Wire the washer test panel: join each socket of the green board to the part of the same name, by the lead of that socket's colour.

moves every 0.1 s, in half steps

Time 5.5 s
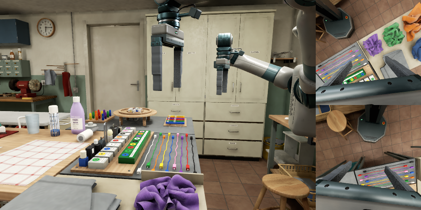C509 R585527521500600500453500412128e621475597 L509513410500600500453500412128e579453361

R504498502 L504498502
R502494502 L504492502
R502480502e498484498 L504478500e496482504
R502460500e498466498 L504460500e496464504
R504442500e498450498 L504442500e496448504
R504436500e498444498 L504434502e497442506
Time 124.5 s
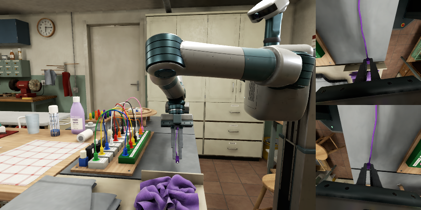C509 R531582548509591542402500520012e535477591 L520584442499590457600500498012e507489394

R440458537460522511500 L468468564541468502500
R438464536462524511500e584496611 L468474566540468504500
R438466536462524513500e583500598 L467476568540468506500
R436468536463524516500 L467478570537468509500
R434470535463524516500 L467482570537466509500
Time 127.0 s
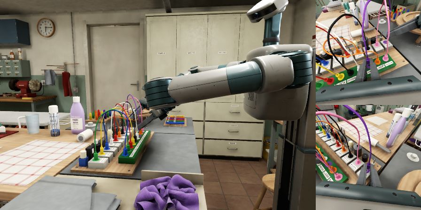C509 R454575569432564463453500588012e571502631 L475576527429564529538500593012e504517424

R495534495e488524491 L494532501
R501520494e491510494 L499520496
Re491508494 L503510497
hold
hold
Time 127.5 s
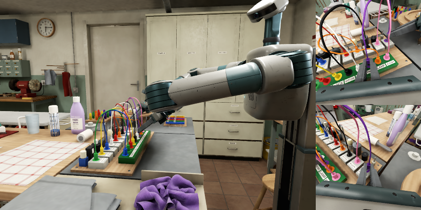C509 R454579568432563463453500588012e570505631 L475579527428563529538500593012e505520426

hold
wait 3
L501496496
R503496495 L501496494
hold
hold
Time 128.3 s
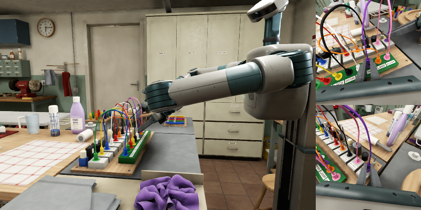C509 R454579568432563463453500588012e570505631 L475579526428563529538500593012e505520425

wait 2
R504506493 L500502498
R502512490 L500508498
R502518490 L501514496
R501518494 L501518496
R503522497 L501522496
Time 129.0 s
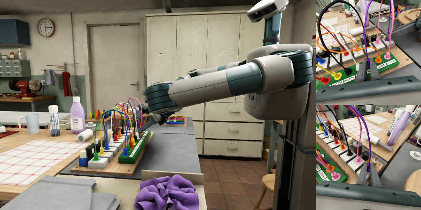C509 R454581567432563463453500588012e569507630 L475581526428563529538500593012e505521425

R504524499502500499500e486510490 L503524497500500498500
R504530499e486508490 L503532497499500496500
R505538497503500495500e480506487 L503536497498500493500
R505534497 L503536497
L503534497496500493500
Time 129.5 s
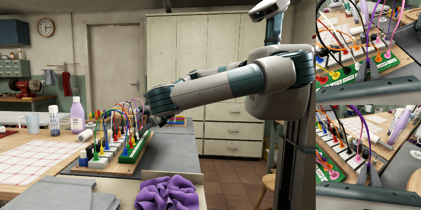C509 R454584567431562464453499588012e569509629 L475584526428562530538500593012e506524425

hold
hold
R504510499501500494500 L503514495497500495500
R504498499501500496510 L503502495499500498510
R502494499 L503500495
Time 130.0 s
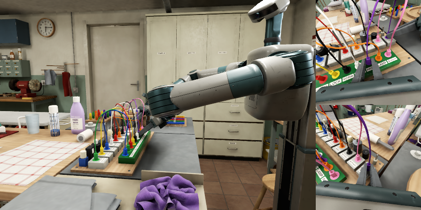C509 R454584568431563464453500588022e569508630 L475585526428563529538500593022e506525425

R504494499500500498500
R503486497
R507490498 L507490496
R514484503 L514486493
R526476510 L526476488e497484497
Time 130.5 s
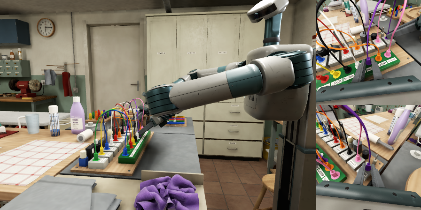C509 R454582568431563463453500588022e570508630 L476583525428563529538500593022e506524425

R544460521 L546460480e495478495
R563444528 L564444474e494472492
R574434532 L577434469e494472492
R576432533500500500540 L578430467500500500540e495470497
R569438529500500500540 L571438470500500500540e494470499
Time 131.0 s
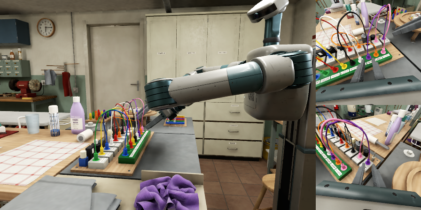C509 R467571575431563464453500589042e583502638 L489572520428563529538500593042e505518423

R557450526500500500540 L558448473500500500540e497476503
R543462519500500500523 L544462480500500500523
R530472511 L530472485
R517484504 L518484492
hold
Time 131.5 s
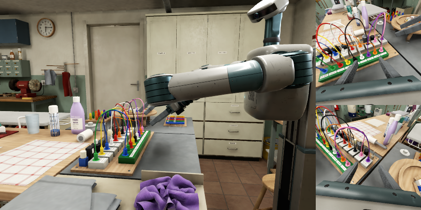C509 R474565578431563464454500589081e593498642 L496565517428563530538500593081e504515423

hold
hold
hold
hold
hold
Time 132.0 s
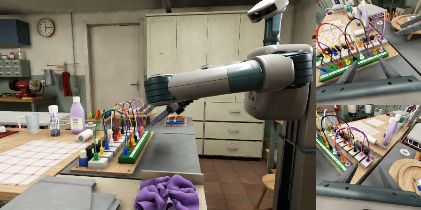C509 R474564578431563464454500589081e593498642 L496565517428563529538500593081e504515424

L502500499
hold
